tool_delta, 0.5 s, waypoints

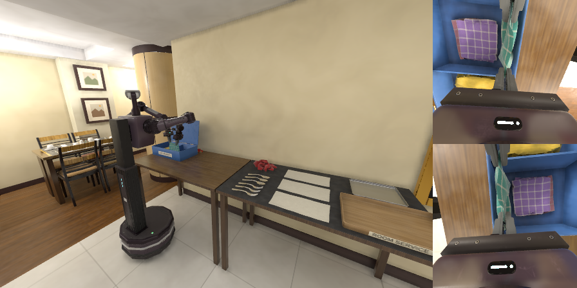R -457 475 1770, -29 94 18, 55 1 83, 4. L -550 462 1832, 10 99 -7, -55 0 -83, 4. Base. Camera 656, -1 26 96, 100 3 0

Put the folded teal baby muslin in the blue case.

R485493541500500500497 L493507543500500500502 B500500500
